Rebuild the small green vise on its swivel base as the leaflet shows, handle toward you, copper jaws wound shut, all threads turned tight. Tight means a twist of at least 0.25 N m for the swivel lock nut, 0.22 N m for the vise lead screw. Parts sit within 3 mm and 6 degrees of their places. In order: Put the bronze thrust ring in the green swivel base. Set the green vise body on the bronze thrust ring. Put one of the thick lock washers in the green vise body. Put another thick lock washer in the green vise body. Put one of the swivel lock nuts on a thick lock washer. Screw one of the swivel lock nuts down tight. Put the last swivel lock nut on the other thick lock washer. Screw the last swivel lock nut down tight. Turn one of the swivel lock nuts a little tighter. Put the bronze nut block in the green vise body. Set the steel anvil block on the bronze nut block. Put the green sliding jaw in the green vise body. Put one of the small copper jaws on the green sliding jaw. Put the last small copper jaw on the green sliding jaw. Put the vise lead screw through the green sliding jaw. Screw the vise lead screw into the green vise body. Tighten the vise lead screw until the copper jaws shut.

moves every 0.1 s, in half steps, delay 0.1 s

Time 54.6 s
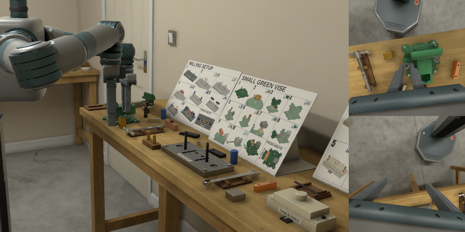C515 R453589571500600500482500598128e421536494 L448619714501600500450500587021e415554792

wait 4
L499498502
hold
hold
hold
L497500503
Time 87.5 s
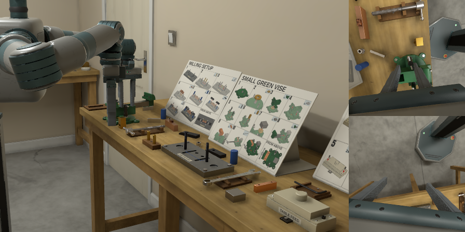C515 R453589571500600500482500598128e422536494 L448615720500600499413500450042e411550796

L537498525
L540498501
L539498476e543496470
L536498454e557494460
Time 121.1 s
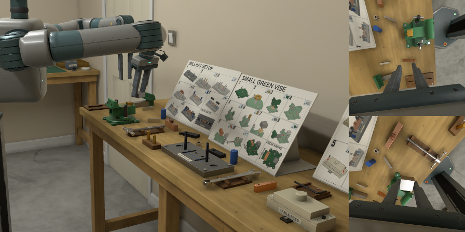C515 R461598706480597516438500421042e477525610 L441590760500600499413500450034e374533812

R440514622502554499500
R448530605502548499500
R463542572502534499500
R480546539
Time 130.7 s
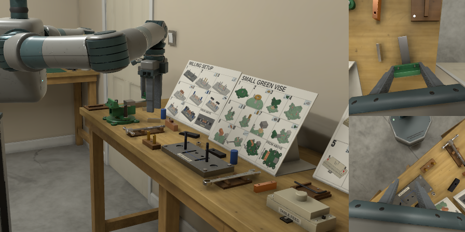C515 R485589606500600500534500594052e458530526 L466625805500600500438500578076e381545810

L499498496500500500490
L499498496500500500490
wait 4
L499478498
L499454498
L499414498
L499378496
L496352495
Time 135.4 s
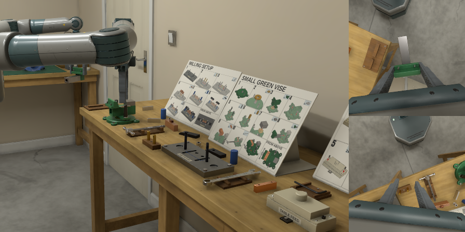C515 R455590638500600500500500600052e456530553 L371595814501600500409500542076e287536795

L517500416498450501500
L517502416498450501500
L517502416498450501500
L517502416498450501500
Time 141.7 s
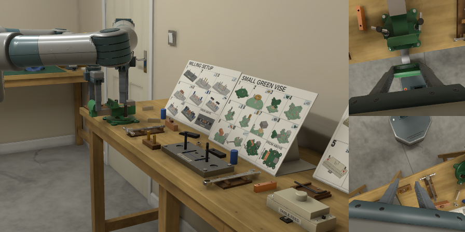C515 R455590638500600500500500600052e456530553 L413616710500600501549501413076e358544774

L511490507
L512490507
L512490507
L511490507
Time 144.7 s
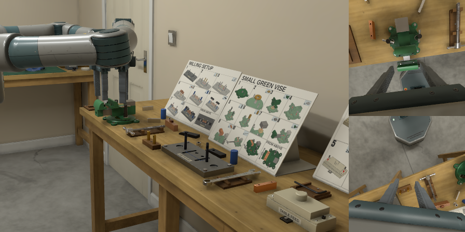C515 R455590637500600500500500600052e456531553 L420602715501600502551501414085e359535774

L527472598500424500510
L529490612500412500500
L533496617500408500500
L534498619499406498500
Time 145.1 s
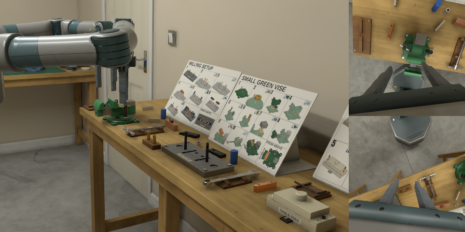C515 R455590638500600500500500600052e456531553 L424596728500600501579501438095e354532777

L534498619499406498500
L534498619499406498500
L533500617499406498500e497498503
L531508610500410500500
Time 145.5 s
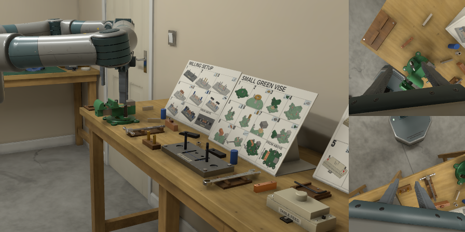C515 R455590638500600500500500600052e456531553 L430596747500600500599500486095e351533779

L527524596502422499500
L518558568502446499500
L511592538
L505616517
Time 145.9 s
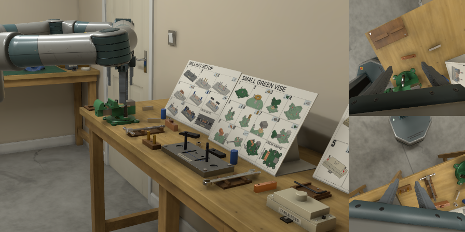C515 R455590638500600500500500600052e456530553 L435599763500600499595501530095e351534779

L502620506
L499602502
L496576501
L496542501
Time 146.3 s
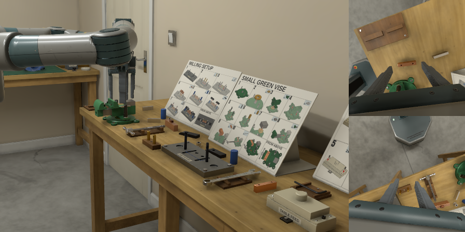C515 R455590638500600500500500600052e456530553 L436618765500600500594501535095e352544779

L498520499
hold
hold
hold
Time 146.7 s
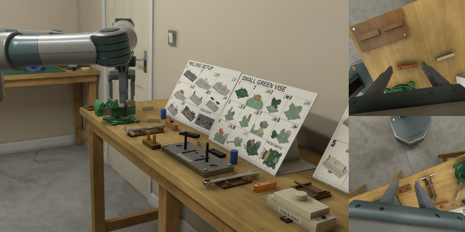C515 R455590638500600500500500600052e456530553 L436623765500600500594500535095e352547779

L498500499499500498495
L498514499
L499530498
L499540498
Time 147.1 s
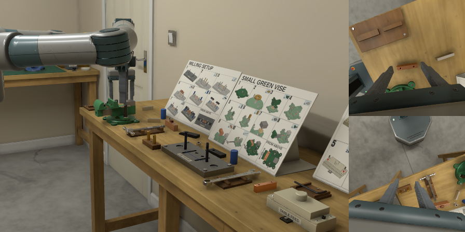C515 R455590638500600500500500600052e456530553 L436624765500600500594500535090e351547779

L499540498
L498528499
L498514499
hold
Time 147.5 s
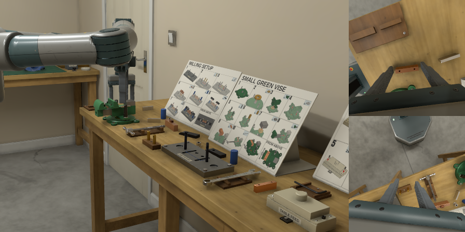C515 R455590638500600500500500600052e456530553 L436630765500600500594500535090e352550778

L498500499500500500460
L498500499500500500460
L498500499500500500460
L498500499500500500490
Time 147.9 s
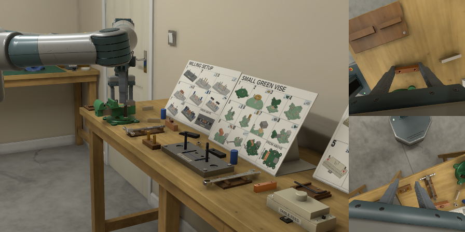C515 R455590638500600500500500600052e456530553 L436631765501600500594500535076e352551778

L498500499500500500490
L498500499500500500490
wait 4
L498482499
L498460499
L498424501
L498394499
L495372491
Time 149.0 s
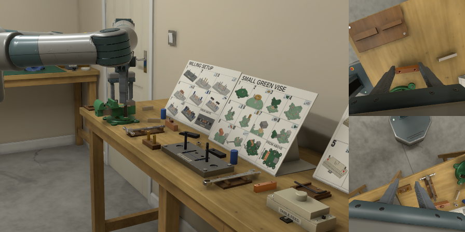C515 R455590638500600500500500600052e456530553 L436625765501600500594500535076e351549779

Re502502506 L492368479e504430499
L489382464500512500500
L486404452500528500500
L483430436501552502500
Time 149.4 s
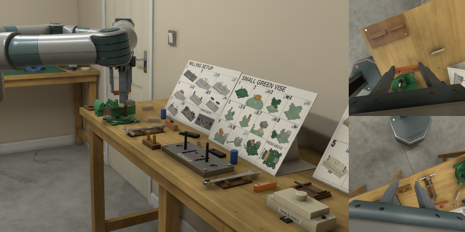C515 R455590638500600500500500600052e456530553 L435605761501600500595499532076e351538780

L480448427501570502500
L477466415500582500500
L474478406500588500500
L472488398500592500500
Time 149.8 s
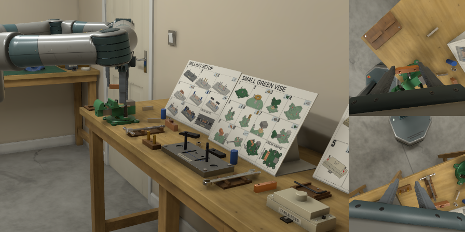C515 R455590638500600500500500600052e456530553 L432597750501600500600499495076e351533779

L472494392500592500500
L471496388500592500500
L471498388498592501500
L471498388499592502500
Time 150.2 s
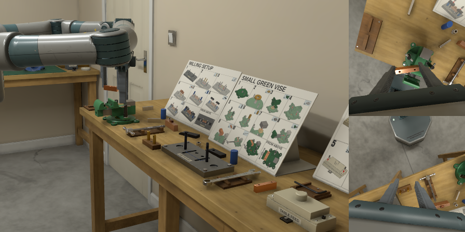C515 R455590638500600500500500600052e456530553 L428597733501600501585500447076e354533777

L471502396499586502500
L478514421500564500500e529504479
L485524450500540500500e521514485
L491522476e510510493
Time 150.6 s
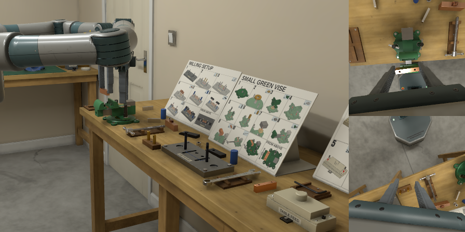C515 R455590637500600500500500600052e456530553 L424598717500600501554500416076e359533773

hold
hold
hold
hold
L498500501
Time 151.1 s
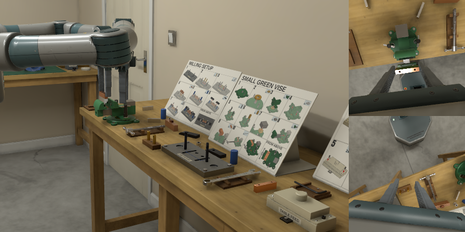C515 R455590638500600500500500600052e456530553 L423601715500600500550500413076e360535773

L498504501
L496508501
L496512501
L496512501500502500500
L496514501
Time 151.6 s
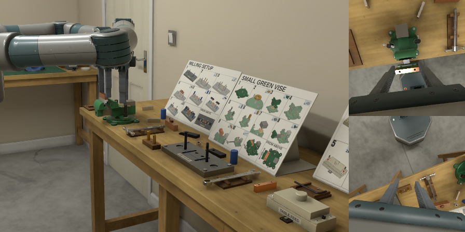C515 R455590638500600500500500600052e456530553 L423602716500600500550500413076e360535773

L496514501
L496514499
L496512499
L493510498
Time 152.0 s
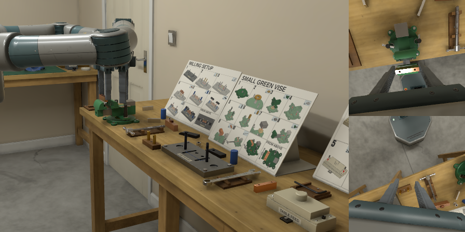C515 R455590638500600500500500600052e456530553 L423605716500600500549500413076e360537773

L493510498
L496512499
L496512499
L498512499
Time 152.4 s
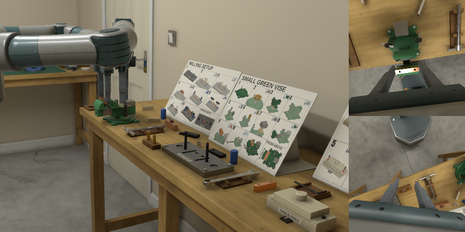C515 R455590638500600500500500600052e456530553 L423607715500600500549500413076e360538773

L498512499
L498512499
L498510501
L498506501
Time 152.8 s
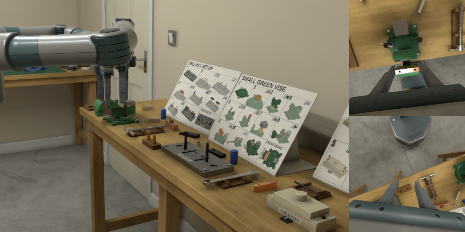C515 R455590638500600500500500600052e456530553 L423609715500600500549500413076e360540773

hold
hold
L498500501500500500510
hold
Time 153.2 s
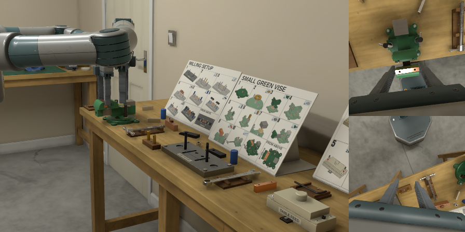C515 R455590638500600500500500600052e456530553 L423610715500600500549500413076e360540773

hold
hold
L496492499
L496478499
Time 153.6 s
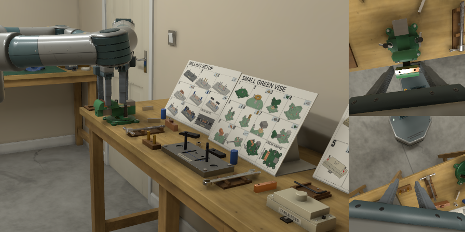C515 R455590638500600500500500600052e456530553 L423610715500600500549500413086e360540773

L498458501
L498432501
L498412501
L496402501
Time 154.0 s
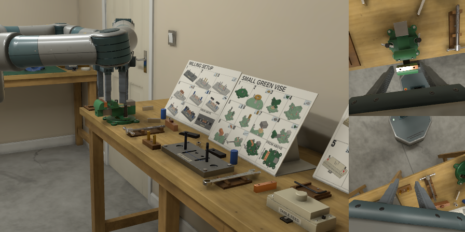C515 R455590638500600500500500600052e456530553 L423604715500600500549500413086e360538773

L496406499
L496424499
L498446499
hold
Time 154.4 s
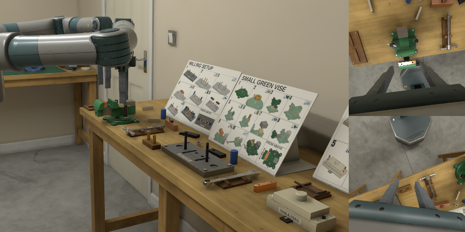C515 R455590637500600500500500600052e456530553 L422590715500600500549500413086e360530773

hold
hold
hold
hold
B500499500
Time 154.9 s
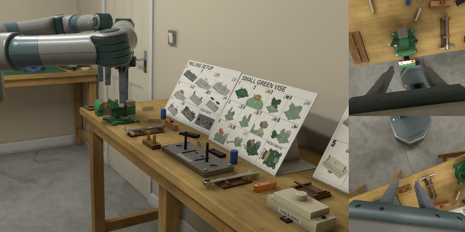C515 R455590638500600500500500600052e456530553 L423587715500600500549500413086e360528772

L496498501 B502494498
B504488496
B506480493
B508473491
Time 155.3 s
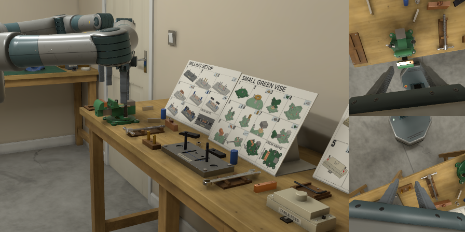C515 R457589635500600500501500600052e458530551 L425587713500600500548500412086e362528770

B511467489
B512461487
B514455484
B515450483
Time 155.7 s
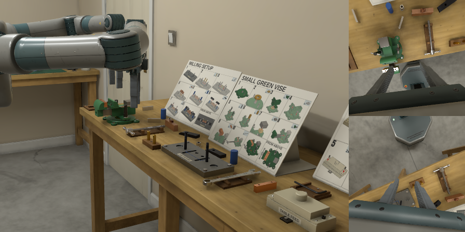C515 R469590618500600500505500600052e466530536 L440587697500600500545500411086e378528759

B517445481
B518441480
B519437478
B519435477
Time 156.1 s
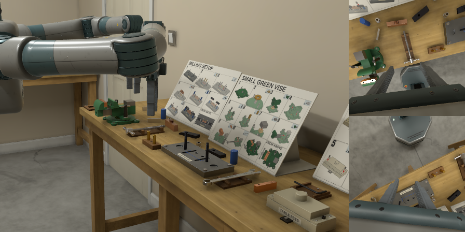C515 R487590591500600500510500599052e478530511 L462587672500600500540500408086e402528738

B520433477
B521431477
B521430476
B521430476
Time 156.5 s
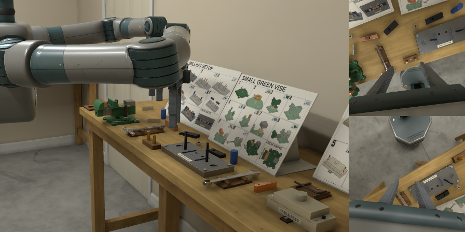C515 R503590562500600500516500599052e491530478 L484587644500600500534500406086e431527710

L498498499 B521431476
B520433477
B519435478
B519438479
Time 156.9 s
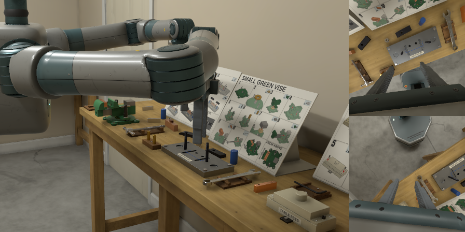C515 R523590522500600500524500597052e502530444 L510587605500600500526500404086e460527680

B518442480
B516446481
B515451483
B514456485
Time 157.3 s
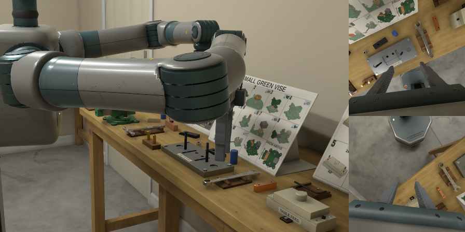C515 R535590492500600500530500595052e510530414 L527587576500600500521500402086e482527652

B512462487
B510468489
B508475491
B506482494
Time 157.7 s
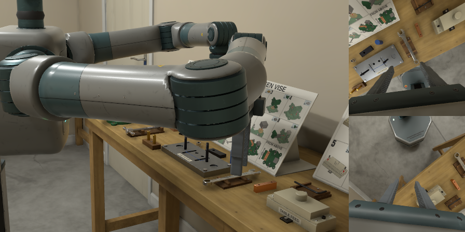C515 R541590472500600500534500594052e514530394 L537587556500600500517500401086e495527633

B503489496
B501495498
hold
hold
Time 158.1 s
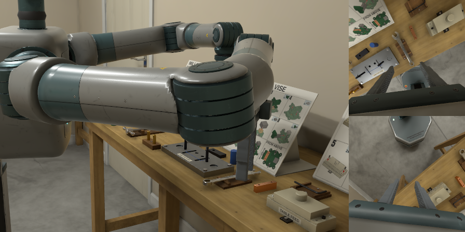C515 R543590467500600500534500594052e515530387 L539587551500600500516500401086e499528627

hold
hold
hold
hold
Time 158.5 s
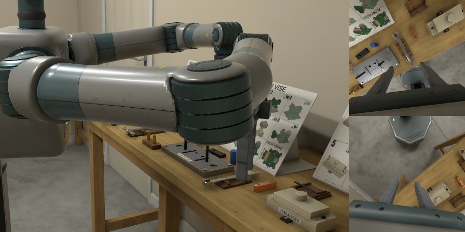C515 R543590467500600500534500594052e515530387 L539587551500600500516500401086e500528626

hold
L510512499500514500510
L527528494500530500500
L550550487500554500500
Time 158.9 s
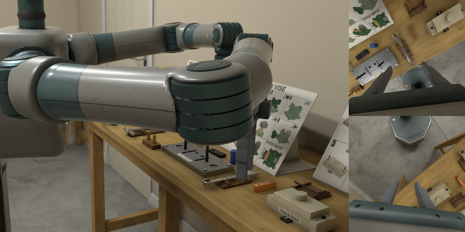C515 R543590467500600500534500594052e515530387 L540588551500600500513500401096e500528626

L570568483500574500500
L584582479500588500500
L589588478499594498500
L591590477499596498500
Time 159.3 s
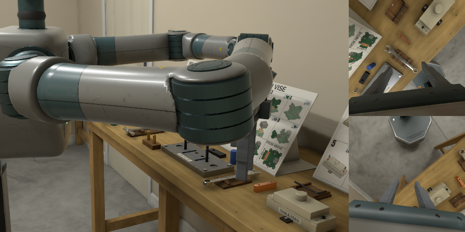C515 R543590467500600500534500594052e515530387 L551599548499600500473500404096e504534620

L592590479499598498500
L592588479499596496500
L586586481499592496500
L568576484499572496500
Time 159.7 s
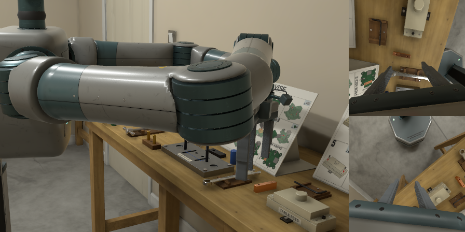C515 R543590467500600500534500594052e515530387 L566613544499600500428499430096e509543609

L545562491501550496500
L524538495
L510518499
L502504499499504498500
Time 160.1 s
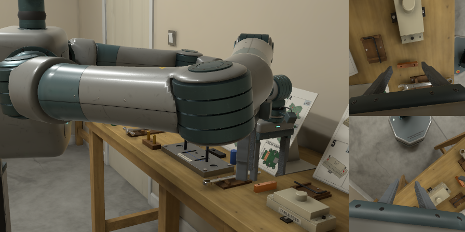C515 R543590467500600500534500594052e515530387 L574623543500600500412500452096e512549601

hold
hold
hold
L496508499500500500497
L495518497
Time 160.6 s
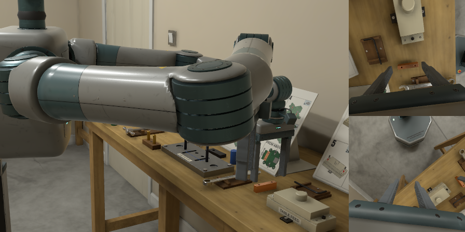C515 R543590467500600500534500594052e515530387 L574623542500600500412500453096e512549601

L493530496
L495534497
L496534499
L498528501
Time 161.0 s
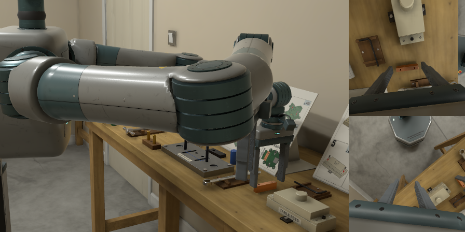C515 R543590467500600500534500594052e515530387 L573628542500600500412500453093e512551600

hold
hold
hold
L496500501500500500460
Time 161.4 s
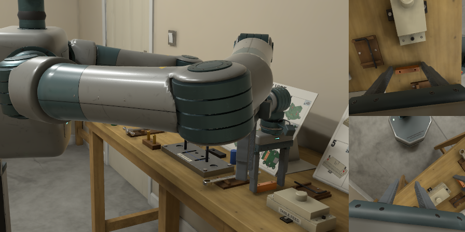C515 R543590467500600500534500594052e515530387 L573631542500600500412500453093e511553600

L496498501500500500460
L496498501500500500460
L499498502500500500490
L499498502500500500490
L499498502500500500490
hold
hold
L496498501
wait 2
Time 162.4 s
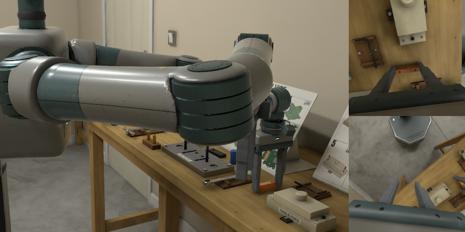C515 R543590467500600500534500594052e515530387 L573631542500600500412500453076e512554599

L496482501
L496464501
L498432501
L498408501
L498384501
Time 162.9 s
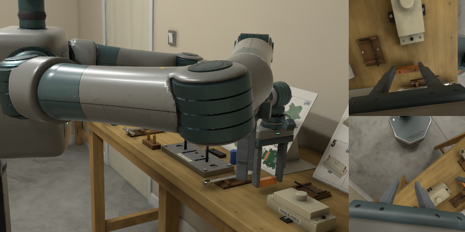C515 R543590467500600500534500594052e515530387 L573626542500600500412500453076e512551600

L496372501
L496366501
L496368501
L496372501
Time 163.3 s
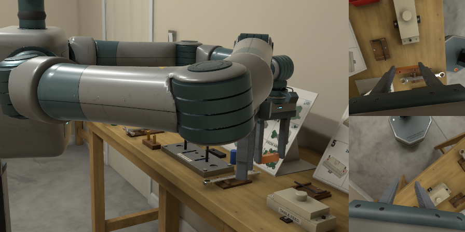C515 R543590467500600500534500594052e515530387 L573606542500600500412500453076e512541601

L496382501
L498404501
L498428501
L497456503
